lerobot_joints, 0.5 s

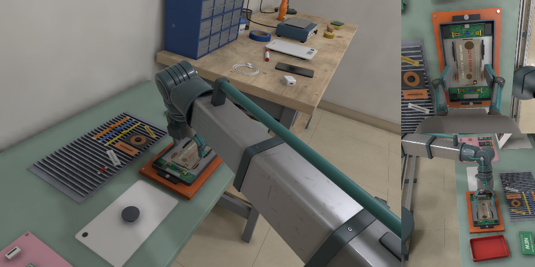R joints 25 94 121 121 -18 -86 -114, 684 -372 49, 0 -34 -94, -100 2 0, 66. Torso joints 527. Camera 403 129 509, 37 -72 -58, -85 -51 10
{"j1.pos": 25.0, "j2.pos": 94.0, "j3.pos": 121.3, "j4.pos": 121.3, "j5.pos": -17.9, "j6.pos": -85.9, "j7.pos": -114.0, "grip.pos": 69, "t1.pos": 526.6}

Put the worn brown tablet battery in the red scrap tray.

{"j1.pos": 25.0, "j2.pos": 92.9, "j3.pos": 119.4, "j4.pos": 119.4, "j5.pos": -18.1, "j6.pos": -84.5, "j7.pos": -114.6, "grip.pos": 69, "t1.pos": 526.6}
